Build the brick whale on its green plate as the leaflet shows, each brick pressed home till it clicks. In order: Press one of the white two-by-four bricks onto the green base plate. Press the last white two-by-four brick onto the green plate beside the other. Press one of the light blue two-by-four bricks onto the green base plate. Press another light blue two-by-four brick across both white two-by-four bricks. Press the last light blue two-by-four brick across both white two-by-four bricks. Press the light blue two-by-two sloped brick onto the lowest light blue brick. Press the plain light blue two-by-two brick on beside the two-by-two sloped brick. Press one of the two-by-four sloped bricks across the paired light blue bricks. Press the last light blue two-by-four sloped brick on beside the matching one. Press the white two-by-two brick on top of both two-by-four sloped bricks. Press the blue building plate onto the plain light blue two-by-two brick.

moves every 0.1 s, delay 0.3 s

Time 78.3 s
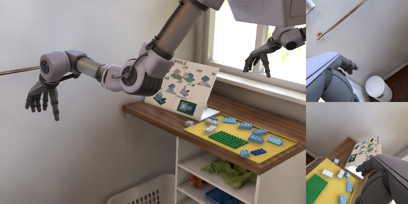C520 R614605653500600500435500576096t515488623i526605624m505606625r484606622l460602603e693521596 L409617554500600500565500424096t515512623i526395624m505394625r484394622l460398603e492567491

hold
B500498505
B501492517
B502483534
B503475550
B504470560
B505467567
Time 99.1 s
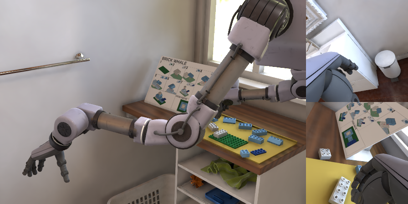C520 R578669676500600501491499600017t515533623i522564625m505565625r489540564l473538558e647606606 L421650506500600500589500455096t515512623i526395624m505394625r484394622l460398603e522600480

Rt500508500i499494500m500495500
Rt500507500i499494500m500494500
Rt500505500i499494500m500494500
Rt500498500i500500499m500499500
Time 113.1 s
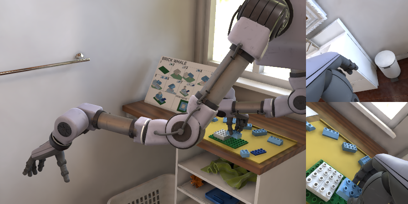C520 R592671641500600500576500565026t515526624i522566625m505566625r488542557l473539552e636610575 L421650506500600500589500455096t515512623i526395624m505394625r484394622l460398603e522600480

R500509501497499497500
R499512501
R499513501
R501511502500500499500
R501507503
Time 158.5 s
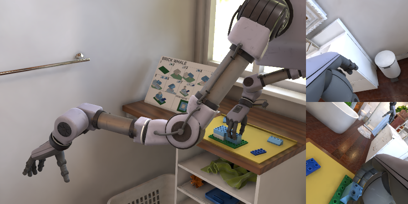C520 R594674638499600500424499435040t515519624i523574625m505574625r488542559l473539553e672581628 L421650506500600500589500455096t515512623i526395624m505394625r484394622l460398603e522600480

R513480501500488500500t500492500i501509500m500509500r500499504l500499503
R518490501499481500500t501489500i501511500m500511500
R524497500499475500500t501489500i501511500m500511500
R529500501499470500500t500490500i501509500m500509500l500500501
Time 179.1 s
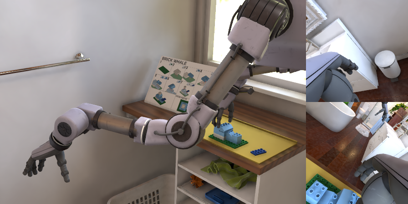C520 R578663646500600500423500436074t515502624i524591625m505591625r489540566l473538559e663585633 L421650506500600500589500455096t515512623i526395624m505394625r484394622l460398603e522600480

R501510499
R503511498
R503513497
R504516496t499502500
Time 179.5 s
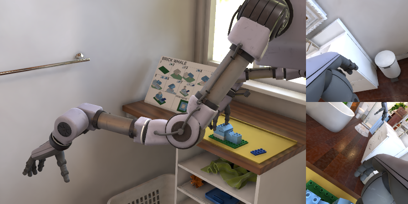C520 R575666643500600500423500437074t515502624i524591625m505591625r489540566l473538559e660591628 L421650506500600500589500455096t515512623i526395624m505394625r484394622l460398603e522600480

R504514497
Rt500504501
hold
Rt501504501
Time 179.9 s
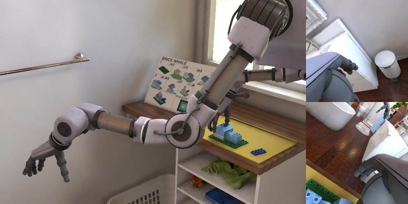C520 R575668643502600503423503437076t515500624i524591625m505591625r489540566l473538559e660593625 L421650506500600500589500455096t515512623i526395624m505394625r484394622l460398603e522600480

R504511499
R503502500t501505501
R500493502t501504501i500498500m500498500
R497487504497503504500t501501500i500495500m500495500
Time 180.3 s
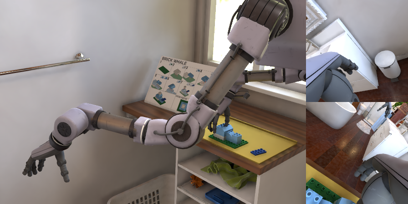C520 R575668643503600503423504437075t514501624i524591625m505591625r489540566l473538559e659593625 L421650506500600500589500455096t515512623i526395624m505394625r484394622l460398603e522600480

R496485506498507503500i499492500m500492500
R496490509499513501500i499490500m500490500
R493495513499520501500t500501500i499494500m500493500
R491498517500527500500t500511500m500497499
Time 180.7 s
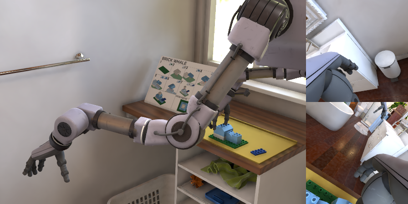C520 R575663645500600501420501441067t515504624i524586625m505587625r489540566l473538559e662588630 L421650506500600500589500455096t515512623i526395624m505394625r484394622l460398603e522600480

R490500519500530500500t500502500i500499500m500499500
R489500519500531501500t500503500i500496500m500496500
R488500520501533500500t500503500
R488500521501533500500t500505500
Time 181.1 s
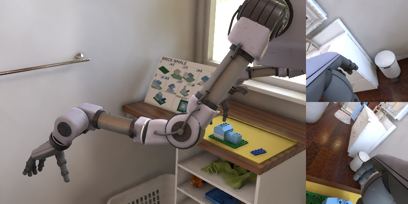C520 R571662651500600500404500472055t515510624i523580625m505580625r489540566l473538559e663588629 L421650506500600500589500455096t515512623i526395624m505394625r484394622l460398603e522600480

R488500520501532500500t500505500
R489500521501533500500t500505500
R489500521501533500500t500507499i500497499m500497499
R489501520501532500500t501516498i499492499m500492498r500500498l500500498
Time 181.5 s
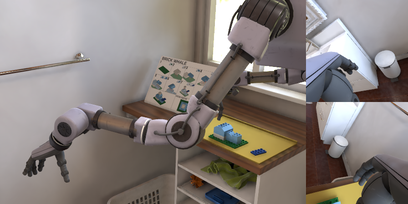C520 R566662660500600499402500520048t515513624i523576625m505576625r489540566l473538559e660595620 L421650506500600500589500455096t515512623i526395624m505394625r484394622l460398603e522600480

R488501520501532500500t500501500i500501500m500501500r500500501l500500501
R488500520501533499500r500500501l500500501
R488499521501533499500
R489500521501532499500
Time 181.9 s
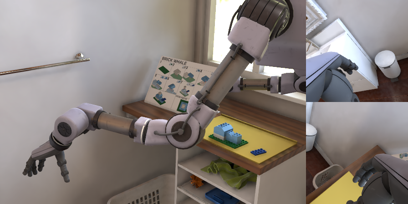C520 R561662668499600499422500562032t516524623i523571625m505571624r489540565l473538558e649604612 L421650506500600500589500455096t515512623i526395624m505394625r484394622l460398603e522600480

R489500521501532499500
R488500520501533499500
R488500520501533499500
R488500521500533500500
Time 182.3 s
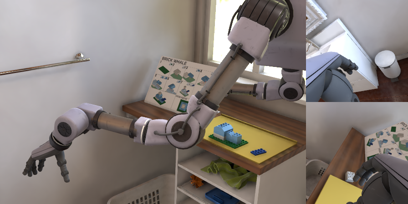C520 R556662677500600500459500591044t515518624i523576625m505576625r489540566l473538560e633609608 L421650506500600500589500455096t515512623i526395624m505394625r484394622l460398603e522600480

R489500521500533500500
R489503521501533499500
R488510520500532499500
R489519518500529499500
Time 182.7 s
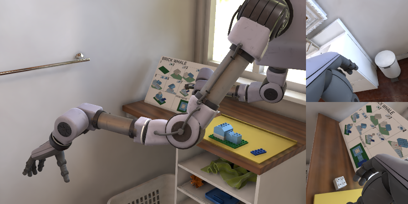C520 R551662686499600500506501600044t515518624i523576625m505576625r489540566l473538560e615610611 L421650506500600500589500455096t515512623i526395624m505394625r484394622l460398603e522600480

R492525515500524499500
R495522509500516499500
R497515506501510499500
R499507503501505500500
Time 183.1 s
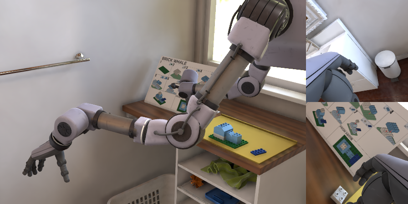C520 R546669693500600500546501589044t515518624i523576625m505576625r489540566l473538560e594605617 L421650506500600500589500455096t515512623i526395624m505394625r484394622l460398603e522600480

hold
hold
R500500500
R500501500
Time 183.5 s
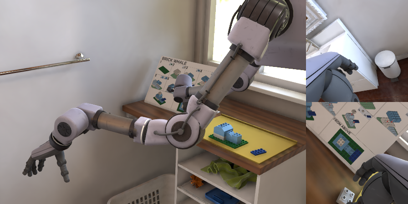C520 R545674695500600500555500584044t515518624i523576625m505576625r489540566l473538560e588603619 L421650506500600500589500455096t515512623i526395624m505394625r484394622l460398603e522600480

R500506500
R500512499t500502500i500499500m500499500
R500517499t500505500i500495500m500496500
R500519500t500505500
R500515500t500505500i500495500m500496500
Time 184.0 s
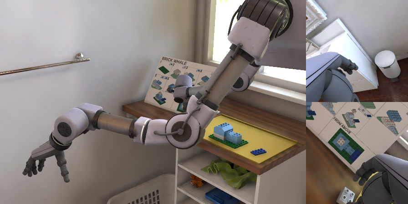C520 R545675695500600500555500584044t515518624i523576625m505576625r489540566l473538560e587602619 L421650506500600500589500455096t515512623i526395624m505394625r484394622l460398603e522600480

R500509500t500504500i500496500m500496500
Rt500503500i500496500m500496500
Rt500503500i500496500m500496500
Rt500499500i500501500m500496500
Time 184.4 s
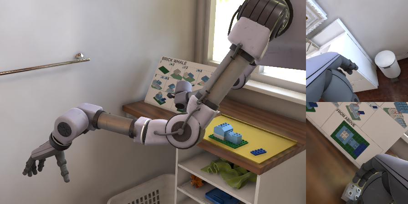C520 R545682695500600500555500584033t515523624i523571625m505572625r489540566l473538560e584600620 L421650506500600500589500455096t515512623i526395624m505394625r484394622l460398603e522600480

R500499500i500501500m500498500
R500493499t501512497i500494498m500496498r500500499l500500499
R501485499500498500500t502525493i499487497m500491497r500500497l500500497
R505473495500495500500t503533488i499484495m500486494
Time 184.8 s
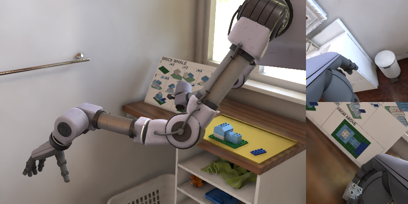C520 R545682695500600500555500584030t515523625i522569625m505568625r489540566l473538560e584600620 L421650506500600500589500455096t515512623i526395624m505394625r484394622l460398603e522600480

R509462489500491500500r500500497
R516461481500484500500i499483495m500485494r500500497l500500498
R523464473499477500500l500500498
R529475465499472499500r500500497l500500498
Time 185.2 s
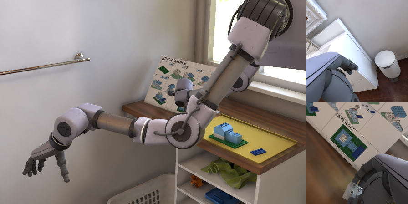C520 R546674693500600500551500586026t515527624i522568625m505568625r489540564l473538557e594606616 L421650506500600500589500455096t515512623i526395624m505394625r484394622l460398603e522600480

R532486461500467499500r500500497l500500498
R532496460500466500500
R533499460500466500500r500501497l500501498
R533500459500466500500
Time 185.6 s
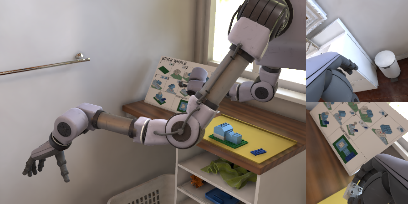C520 R557661681500600500518500598026t514527624i522568625m505568625r489540560l473538555e622611606 L421650506500600500589500455096t515512623i526395624m505394625r484394622l460398603e522600480

R533500459499465500500
R529501463499469501500r500501499l500501498
R524501470499474501500
R517502478499481501500
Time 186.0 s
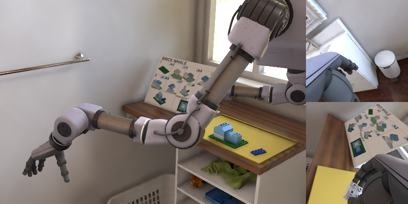C520 R571660665501600501468499595026t514527624i522568625m505568625r488541557l473539553e653605598 L421650506500600500589500455096t515512623i526395624m505394625r484394622l460398603e521600480

R510503488500489500500
R505503495500495500500
R502502498
hold
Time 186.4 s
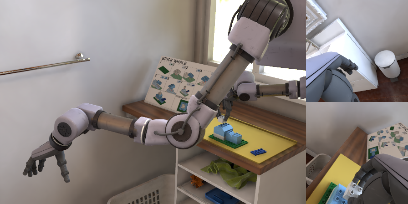C520 R581660654500600500438500579026t514527624i522568625m505568625r488542556l472540551e668596597 L421650506500600500589500455096t515512623i526395624m505394625r484394622l460398603e522600480

R500500500
hold
R500502500499500502500
R501505500499500504500
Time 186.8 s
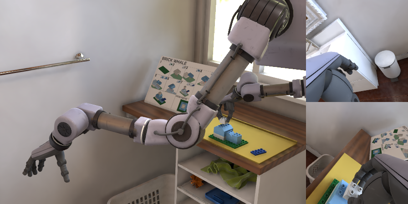C520 R582661653500600500436500577026t514527624i522568625m505568625r488542556l472540551e668596597 L421650506500600500589500455096t515512623i526395624m505394625r484394622l460398603e522600480

R502507501
R501506502
R499504503500500501500
R500503503
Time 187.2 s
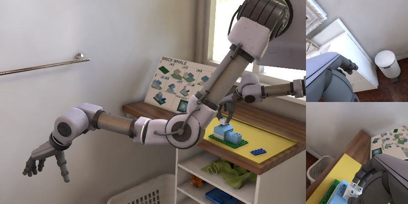C520 R582663653497600499436498577026t514527624i522568625m505568625r488542556l472540551e669595597 L421650506500600500589500455096t515512623i526395624m505394625r484394622l460398603e522600480

R501504502
R501507500
R503509498
R504512498
